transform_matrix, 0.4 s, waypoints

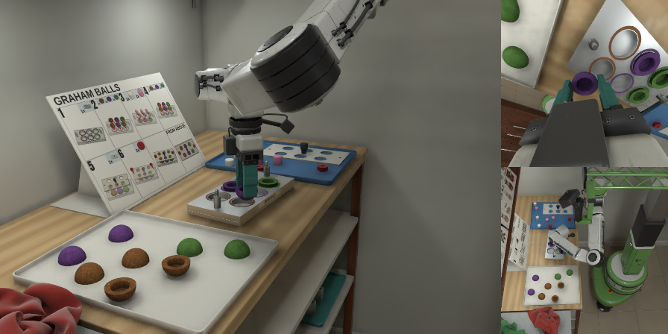R 533 89 78, 0 0 -100, 64 -77 0, 48. Base. Camera 128 958 448, 39 -86 -32, -91 -41 -1
matrix: 0.768 0.640 -0.002 0.533 0.640 -0.768 0.002 0.089 0.000 -0.003 -1.000 0.078; gripper: 0.048
base: 0.000 0.000 0.000

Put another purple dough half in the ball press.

matrix: 0.769 0.639 -0.001 0.552 0.639 -0.769 0.002 0.001 0.001 -0.002 -1.000 0.059; gripper: 0.045
